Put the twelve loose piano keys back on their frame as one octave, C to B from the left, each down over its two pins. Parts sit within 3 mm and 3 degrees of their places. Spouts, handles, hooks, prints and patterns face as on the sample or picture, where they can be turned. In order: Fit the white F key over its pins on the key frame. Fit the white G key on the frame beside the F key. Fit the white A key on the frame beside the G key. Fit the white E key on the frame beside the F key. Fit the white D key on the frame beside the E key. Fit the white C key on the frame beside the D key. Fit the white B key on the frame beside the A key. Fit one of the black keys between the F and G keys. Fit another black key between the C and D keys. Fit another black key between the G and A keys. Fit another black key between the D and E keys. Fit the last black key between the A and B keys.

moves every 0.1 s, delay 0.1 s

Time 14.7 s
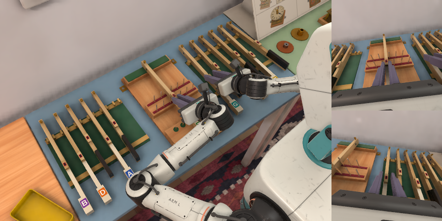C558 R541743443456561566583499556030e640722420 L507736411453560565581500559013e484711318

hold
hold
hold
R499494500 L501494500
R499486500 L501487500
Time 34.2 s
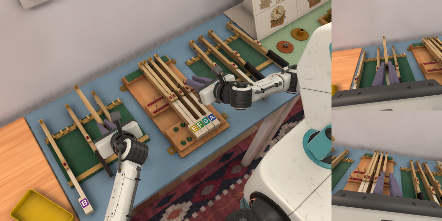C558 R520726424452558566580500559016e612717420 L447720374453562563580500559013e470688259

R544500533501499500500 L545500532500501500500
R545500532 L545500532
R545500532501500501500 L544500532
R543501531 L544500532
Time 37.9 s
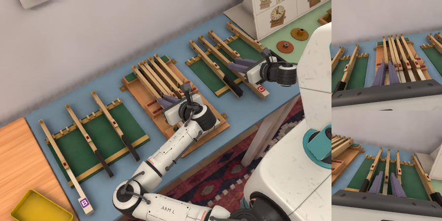C558 R565742459449555566579500561029e674703420 L494735409454561564581500558013e477705309

hold
R500500500500500500471 L500500500499500500510
L500500500499500500504
hold
hold
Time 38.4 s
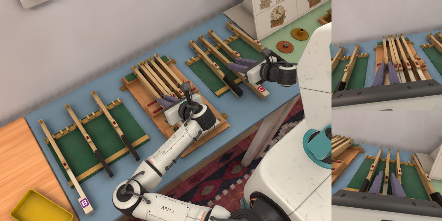C558 R565742459449555566579500561029e674703420 L494735409454562564581500558013e477705309

hold
hold
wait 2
R500493500 L500495500
R500485500 L500489500
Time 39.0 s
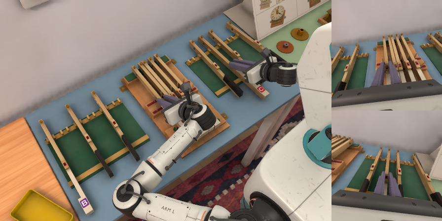C558 R565742459449555566579500561013e674703420 L494735409454562564581500558017e477705309

R500476500 L500483500
R498470499 L499481499
R494467496 L495484496
R488467491 L488490491
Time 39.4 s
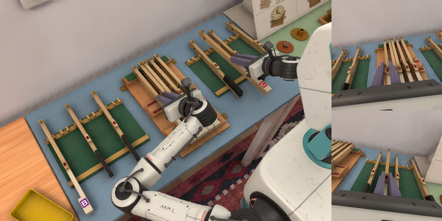C558 R565733459449556566579500561013e673700421 L494728409454562564581500558017e476702310

R479473485 L478496484501499500500
R470482479 L469499477
R462492474500501500500 L462500472
R458497471 L457500469501500501500
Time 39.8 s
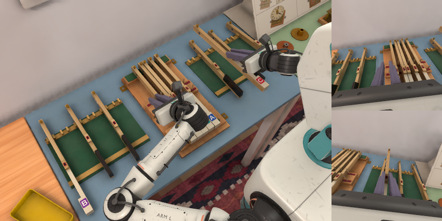C558 R556721452449556566579500561013e660704426 L485726402454561564581500559017e472700300

R456499469 L456501468
R455500469 L456500467
R454501469 L456500467
R455500468 L456500467501500501500
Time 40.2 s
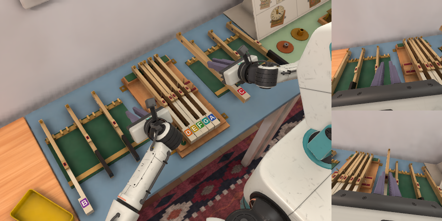C558 R537721439450556567580499560013e632712427 L466726387453560565581500559017e468695276

R455500468500500501500e444505483 L456500468
R455500468e446502479 L456500467
R455500468500500500500e448498477 L455500467501500500500
R455499468 L455500467
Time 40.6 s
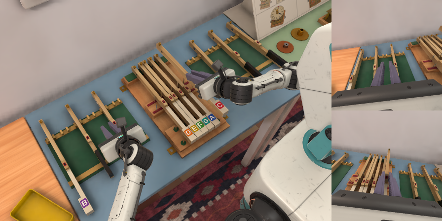C558 R517721425451556567580499559013e606713419 L447726373453559565581500559017e471686254

R456500469500500501500 L456501468501500501500
R459501471 L457502469
R464503475 L461507471
R471504480 L466511474
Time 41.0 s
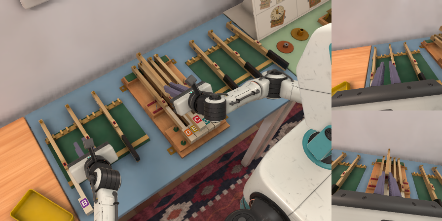C558 R500721413452555568581499558013e586710408 L429726360452558566581500559017e477679241

R481506486 L475514482501500501500
R489506492 L485516489
R495505497 L493513494
R498503499 L498508498
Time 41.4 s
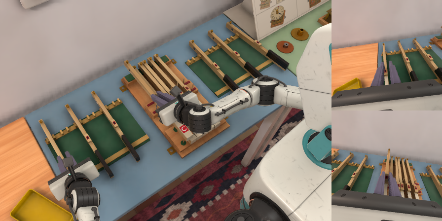C558 R489723404451555568581500559013e579709401 L416732349452557567581499559017e479678238

R500502500 L500505500
hold
hold
hold
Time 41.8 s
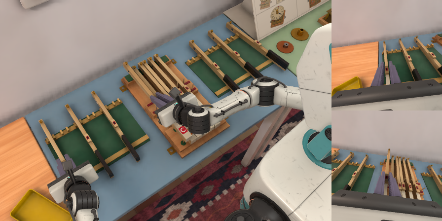C558 R488724404451555567581500559013e579709400 L415735349452557567581500559017e479678238

R500501500500501500500 L500500501500500500513
R500502500
R500504499 L499502500
R500505500 L498503500
R500505500 L498505501
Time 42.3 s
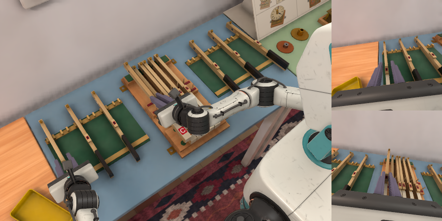C558 R488725404451555568581500558013e579710400 L415735349452557567581500559030e478678238

R500505500500500499500 L499505501
R500506500 L499504501
R500506500 L498504501
R500505500 L498505501
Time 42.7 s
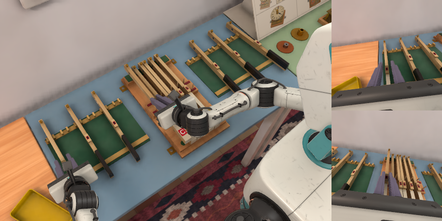C558 R488727404452556568581499558013e580711400 L414737349452557567581500559030e478679239

R500505500 L498505500
R500505500 L498504500
R500506500 L499504500
R500506500 L499505500499500500500
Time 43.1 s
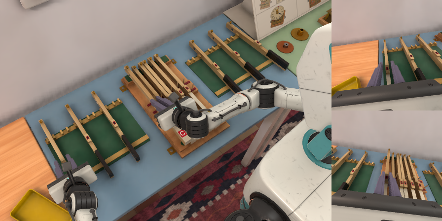C558 R488730404452556568581499558013e580712400 L413739350452557567581500559030e477680240

R500506500 L500505501
R500505500 L500504501
R500505500 L500504500
R500505500 L500504499
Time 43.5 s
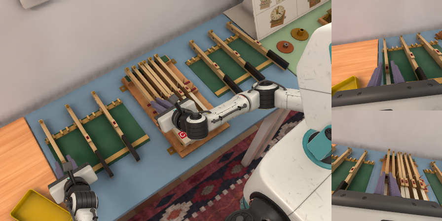C558 R488732404452556568581499558013e581713399 L413741350452557566581500559030e477681240

R500505500
R500505500 L500501500
R500504500
hold
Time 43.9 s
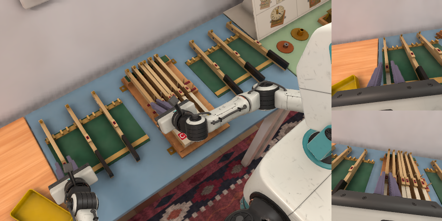C558 R488735404452556568581499558013e581714399 L413742350452557566581500559030e477681241

hold
R500501500499500500510 L500500500500500500470
R500501500499500500504
hold
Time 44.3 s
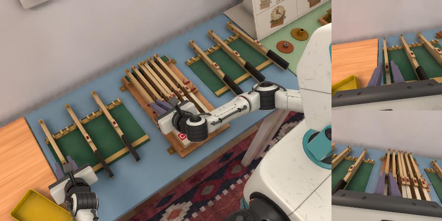C558 R488735404452555568581499558013e582714399 L413742350452557566581500559030e477681241

hold
hold
hold
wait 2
R500494500 L500494500
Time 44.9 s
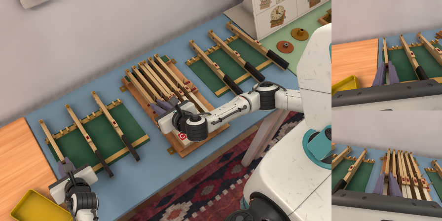C558 R488735404452556567581500558017e582714399 L413742350452557566581500559013e477681241

R500488500 L500486500
R501482499 L500475501
R502480500 L502469502
R505484504 L507466505
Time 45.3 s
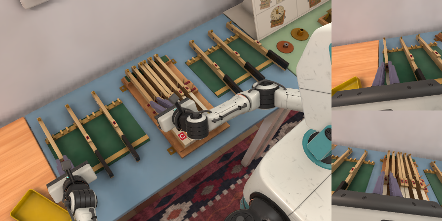C558 R488731404452556567581500559017e581712400 L413736350452557566581500559013e478679240

R511490510 L513467510
R521495517 L523474517
R530499523500499500500 L532482523
R537501529e537510526 L539491528
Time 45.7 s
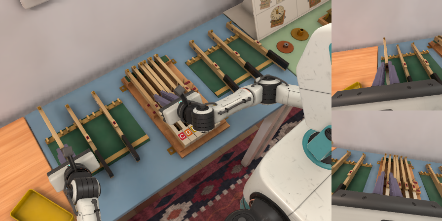C558 R492726407451556567581500559017e584711405 L417724353452558566581500559013e478678239

R541500533 L543497531
R543500534500499500500 L544499532
R543501534 L545500532e488514530
R543500534 L545500532e488514535
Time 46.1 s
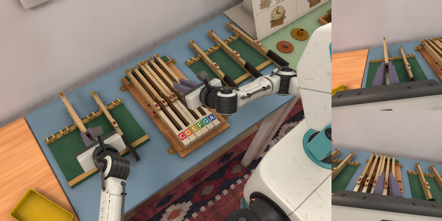C558 R508725420450556567580500560017e603714417 L435720366452557566581500559013e473683248

R543500534500500499500 L545500532e489516540
R543500534500499499500 L545501532
R543500534 L545500532
R544500534500499500500 L545500531
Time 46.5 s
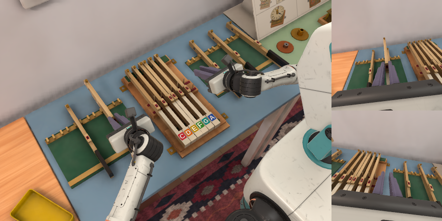C558 R530726437449556565579500561017e627713426 L457720382452557566581500559013e468690266

R544501534 L545500531
R543500534500499499500 L545500532
R543500533 L545500532
R544500533 L545500532
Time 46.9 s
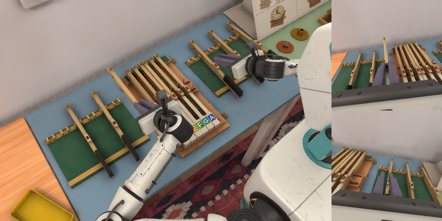C558 R549726453448556565578499563017e655706427 L477720396452557566581500559013e469697290

R544500534500499500500 L545499532
R543500535 L545500531501501499500
R543500534499499500500 L545501531
R543501533 L544500531
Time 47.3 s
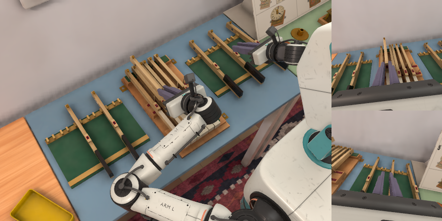C558 R568726468448556564577499564017e679691421 L497720411452558566581500559013e477700315

R543502533500499500500 L543500530
R539507530 L538502527
R533511526500499500500 L531504521
R523514518 L521505515
